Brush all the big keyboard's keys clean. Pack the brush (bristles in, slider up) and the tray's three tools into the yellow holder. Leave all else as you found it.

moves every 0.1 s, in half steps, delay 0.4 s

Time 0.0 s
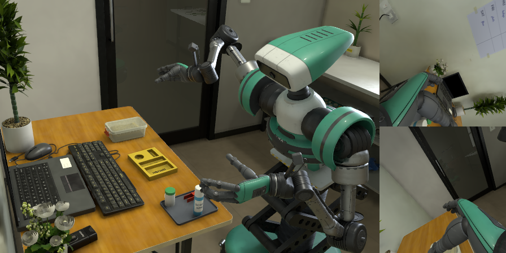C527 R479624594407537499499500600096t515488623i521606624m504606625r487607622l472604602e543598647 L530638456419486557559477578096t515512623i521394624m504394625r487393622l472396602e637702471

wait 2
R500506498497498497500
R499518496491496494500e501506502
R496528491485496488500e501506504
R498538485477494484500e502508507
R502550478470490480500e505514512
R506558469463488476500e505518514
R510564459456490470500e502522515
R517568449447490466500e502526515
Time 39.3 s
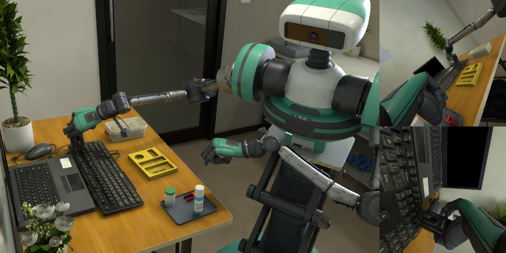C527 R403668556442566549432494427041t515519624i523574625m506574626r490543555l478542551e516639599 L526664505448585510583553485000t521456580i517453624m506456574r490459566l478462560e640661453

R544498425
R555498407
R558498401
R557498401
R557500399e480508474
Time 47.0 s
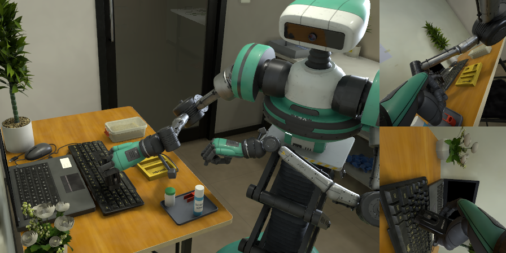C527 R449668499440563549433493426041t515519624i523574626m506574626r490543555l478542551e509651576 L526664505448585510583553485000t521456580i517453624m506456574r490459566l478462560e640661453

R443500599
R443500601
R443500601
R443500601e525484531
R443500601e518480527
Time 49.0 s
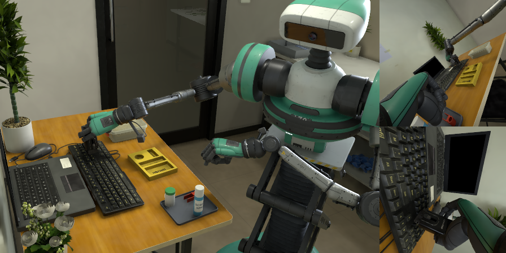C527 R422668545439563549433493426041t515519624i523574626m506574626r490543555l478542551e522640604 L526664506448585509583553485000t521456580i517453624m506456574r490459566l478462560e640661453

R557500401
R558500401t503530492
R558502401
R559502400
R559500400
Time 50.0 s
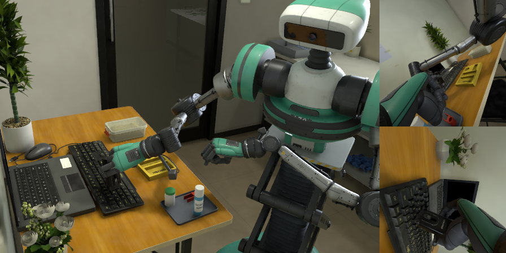C527 R455668490440563549433493426041t515518624i523574626m506574626r490543555l478542551e508654565 L526664506448585509583553485000t521456580i517453624m506456574r490459566l478462560e640661453

R478500538
R456500575
R444500595
R441500600e486456602
R441498600
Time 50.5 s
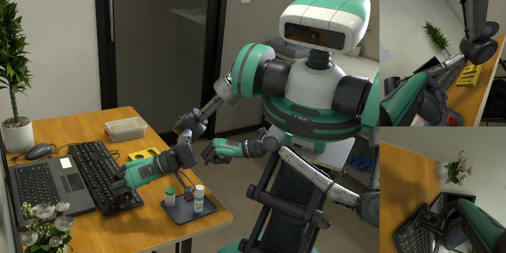C527 R463668477440563549433493426041t515518624i523574626m506574626r490543555l478542551e510657556 L526664505448585510583553485000t521456580i517453624m506456574r490459566l478462560e640661453

R441498600
R442500599
R442498599
R443498599
R443500601
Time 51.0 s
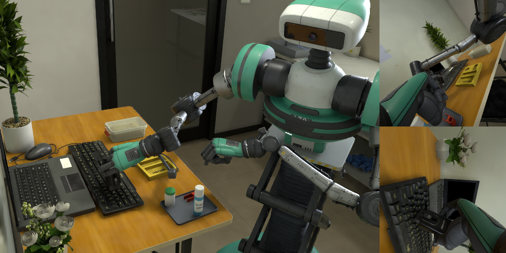C527 R449668499440563549433493426041t515518624i523574626m506574626r490543555l478542551e507648577 L526664505448585510583553485000t521456580i517453624m506456574r490459566l478462560e640661453

R443500601
R443500601
R443500601
R443500601e527486530
R443500599e520482526
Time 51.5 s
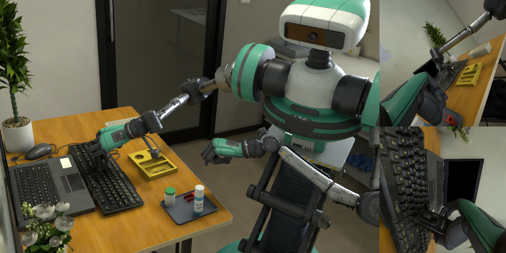C527 R434668525440564548433493426041t515518624i523574626m506574626r490543555l478542551e514639597 L526664505448585510583553485000t521456580i517453624m506456574r490459566l478462560e640661453

R443500599e513482520
R444500597e508482517
R454498583e503482513
R466498561
R481498532
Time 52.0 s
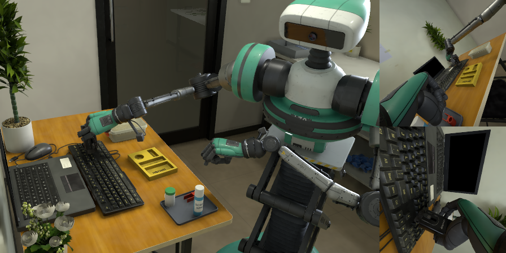C527 R416669554440563549433493426041t515518624i523574626m506574626r490543555l478542551e523635607 L526664505448585510583553485000t521456580i517453624m506456574r490459566l478462560e640660453

R493498511
hold
hold
hold
hold
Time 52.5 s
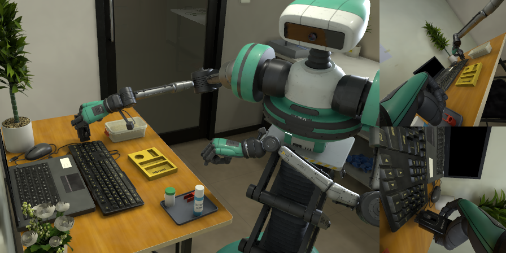C527 R407669570440563549433493426041t515518624i523574626m506574625r490543555l478542551e523632609 L526664506448585509583553485000t521456580i517453624m506456574r490459566l478462560e640661453

R528502526490498491500
R553502545482496483500
R553500518487498486500
R541498467495500495500
R544502427
R551502408e501524488
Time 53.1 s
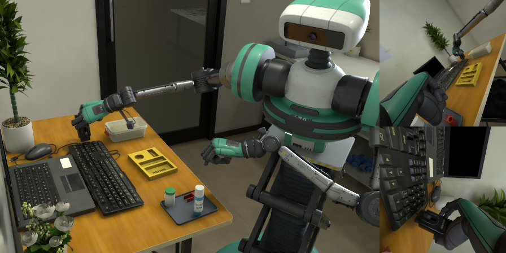C527 R409669571441565547433493426041t515518624i523574626m506574625r490543555l478542551e525632611 L526664505448585510583553485000t521456580i517453624m506456574r490459566l478462560e640661453

R557500401e493520486
R558498401
R558500401
R557500401
R557500401e460508471
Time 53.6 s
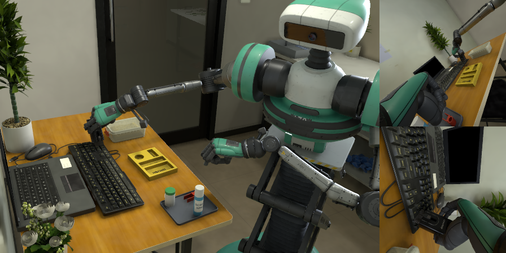C527 R422670562444571542434493426041t515518624i523574626m506574625r490543555l478542551e531634612 L526664505448585509583553485000t521456580i517453624m506456574r490459566l478462560e640661453

R557498399
R557498399
R557500399
R557500399
R557498401
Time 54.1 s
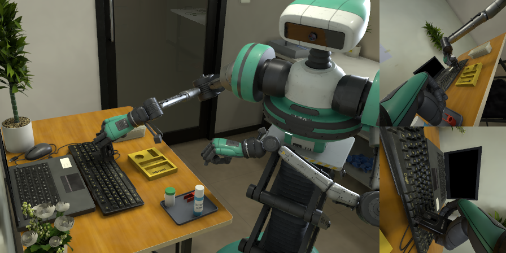C527 R438669536444571542433492426041t515518624i523574626m506574625r490543555l478542551e525638606 L526664505448585509583553485000t521456580i517453624m506456574r490459566l478462560e640661453

R556500403
R558502403
R561502400
R559500400
R551498414500498500500
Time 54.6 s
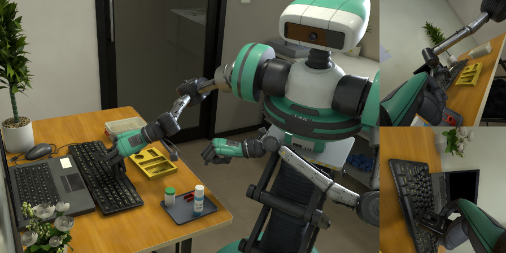C527 R455669507445572543433493426041t515518624i523574626m506574625r490543555l478542551e507641587 L526664505448585509583553485000t521456580i517453624m506456574r490459566l478462560e640661453

R536498439
R507500489
R478502538
R455502577
R444500595
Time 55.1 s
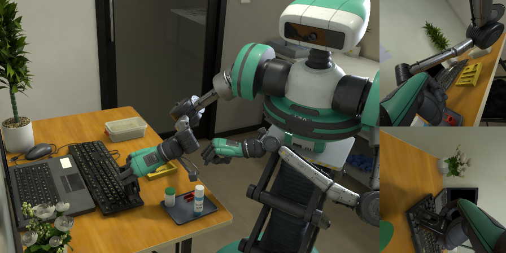C527 R469669485445571543433493426041t515518624i523574626m506574625r490543555l478542551e507652566 L526664505448585509583553485000t521456580i517453624m506456574r490459566l478462560e640661453

R441498600
R442498599
R444498597
R444500597
R443500601
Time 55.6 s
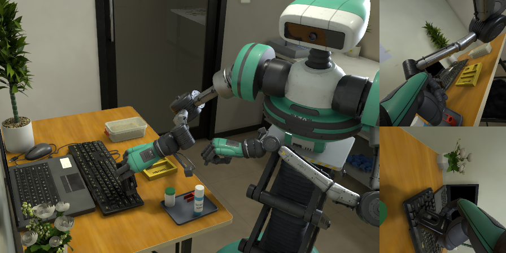C527 R462669495445572542434493426041t515518624i523574626m506574625r490543555l478542551e506646578 L526664506448585510583553485000t521456580i517453624m506456574r490459566l478462560e640661453

R442500603
R442500605
R442500603e552494538
R443500601e541486533
R443500599500500500500
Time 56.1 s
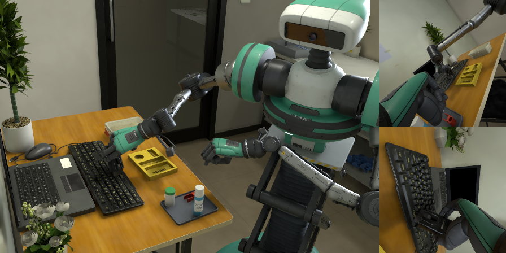C527 R447670520445572542434493425041t515518624i523574626m506574625r490543555l478542551e514636600 L526664505448585510583553485000t521456580i517453624m506456574r490459566l478462560e640661453

R442500599
R442498599
R443500599
R446500598
R454500583e499490504
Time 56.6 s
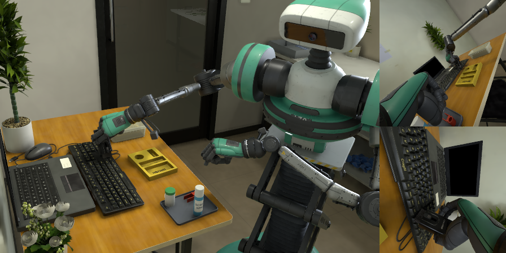C527 R431670547445572542434493425041t515518624i523574626m506574625r490543555l478542551e528634611 L526664505448585510583553485000t521456580i517453624m506456574r490459566l478462560e640661453

R467498557e500500500
R496498509
R522498462
R544498425
R555498407
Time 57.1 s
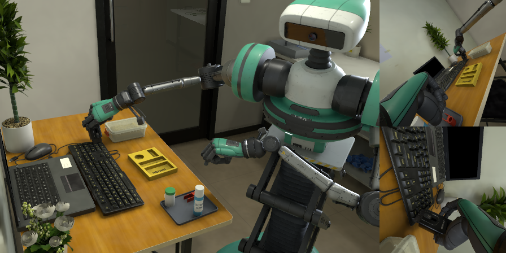C527 R416670572445572542434493425041t515518624i523574626m506574625r490543555l478542551e530629614 L526664506448585509583553485000t521456580i517453624m506456574r490459566l478462560e640661453

R557500401
R557500401
R557500401e479516478
R557500399e469512476
R557500399e462512472
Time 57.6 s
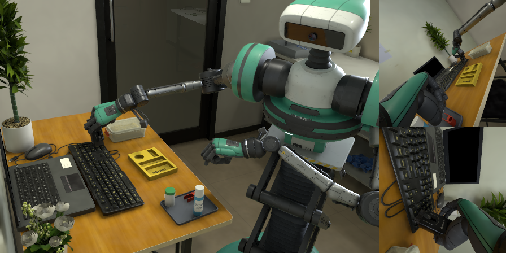C527 R423670562444572542434493425041t515518624i523574626m506574625r490543555l478542551e531634612 L526664505448585509583553485000t521456580i517453624m506456574r490459566l478462560e640661453

R557498399e455510466
R557498401e449506458
R557500399e443504450
R559500400e439504441
R558498401500500500500e444510430
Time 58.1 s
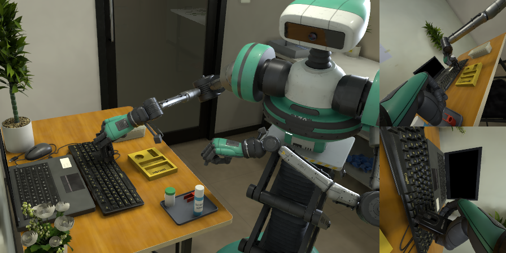C527 R438669536444572542434492425041t515518624i523574626m506574625r490543555l478542551e525640606 L526664506448585509583553485000t521456580i517453624m506456574r490459566l478462560e640661453

R558500403e457526419
R557502401
R559502400
R558498401
R551500416
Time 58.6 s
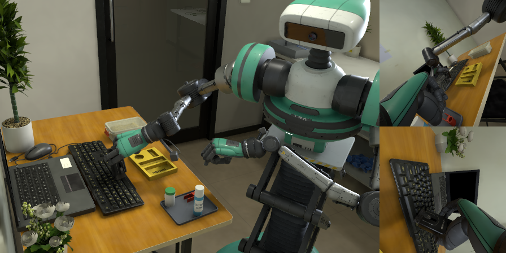C527 R454669510444571543433493426041t515518624i523574626m506574625r490543555l478542551e511641591 L526664505448585509583553485000t521456580i517453624m506456574r490459566l478462560e640661453

R539500436
R522500464
hold
hold
hold
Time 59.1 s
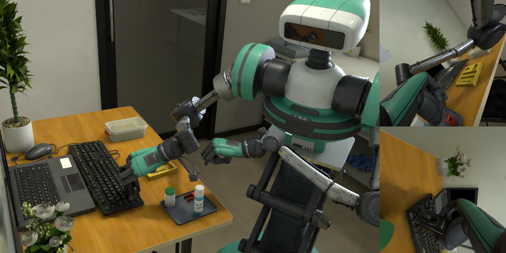C527 R469669485445571543433493426041t515518624i523574626m506574625r490543555l478542551e508653566 L526664505448585509583553485000t521456580i517453624m506456574r490459566l478462560e640661453

R485500525
R471500550
R455500577
R445500593
R441498600
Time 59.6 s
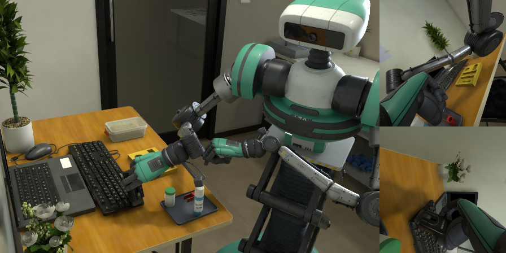C527 R471669480445572542434492426041t515518624i523574626m506574625r490543555l478542551e509655561 L526664506448585509583553485000t521456580i517453624m506456574r490459566l478462560e640661453

R442498599
R444498597
R443500599
R443500601
R442500603
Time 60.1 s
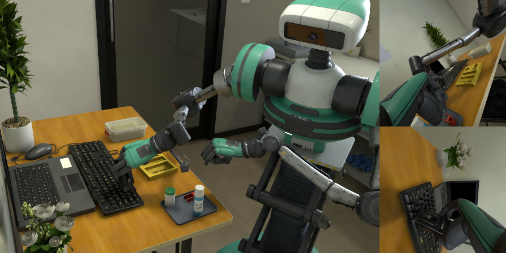C527 R459669500445572542434492425041t515518624i523574626m506574625r490543555l478542551e507645583 L526664506448585510583553485000t521456580i517453624m506456574r490459566l478462560e640661453

R442500603
R442500603e548490537
R441500600e539484533
R441500600e532484527
R443500601e525484523
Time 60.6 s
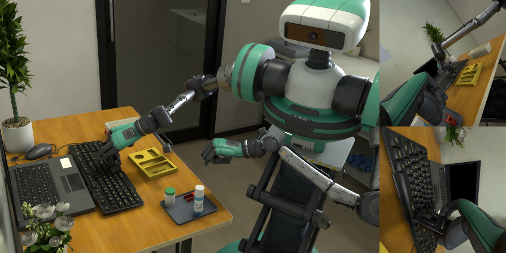C527 R444670526445572542434493425041t515518624i523574626m506574625r490543555l478542551e519638603 L526664505448585510583553485000t521456580i517453624m506456574r490459566l478462560e640661453

R443500599
R443500599500500500500
R446498596
R454498581
R467498557e498494501
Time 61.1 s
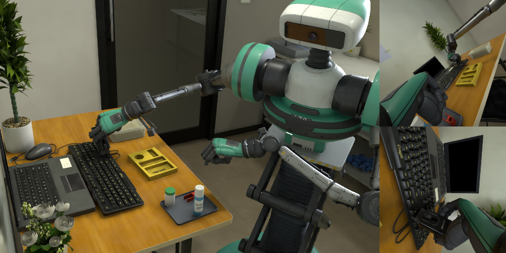C527 R428670553444572542434493425041t515518624i523574626m506574626r490543555l478542551e529634611 L526664506448585509583553485000t521456580i517453624m506456574r490459566l478462560e640661453

R495498511e504518493
R522500462
R544500425
R555498407
R557498401
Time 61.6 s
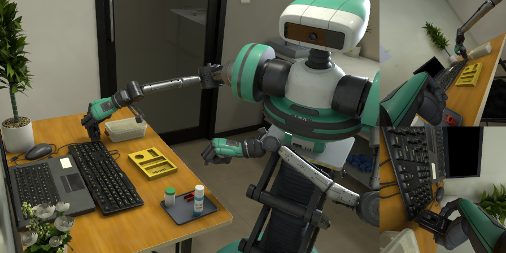C527 R415670575445572542434493425041t515518624i523574626m506574625r490543555l478542551e530629614 L526664506448585509583553485000t521456580i517453624m506456574r490459566l478462560e640661453

R557500401
R557500401
R557500399e471514476
R557498399e462508472
R557500399e455508466
